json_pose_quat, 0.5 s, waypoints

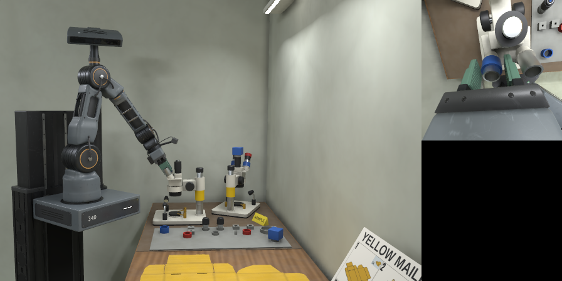R 173 371 1026, 40 34 -85, 65 -76 0, 45. Base. Camera 1295 -915 1306, -56 82 -9, 82 57 1
{"arm": {"position": [0.173, 0.371, 1.026], "rotation": [0.097, -0.902, -0.334, -0.256], "gripper": 0.045}, "base": [0.000, 0.000, 0.000]}

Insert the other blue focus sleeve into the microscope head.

{"arm": {"position": [0.156, 0.328, 1.069], "rotation": [0.092, -0.900, -0.360, -0.229]}, "base": [0.000, 0.000, -0.001]}
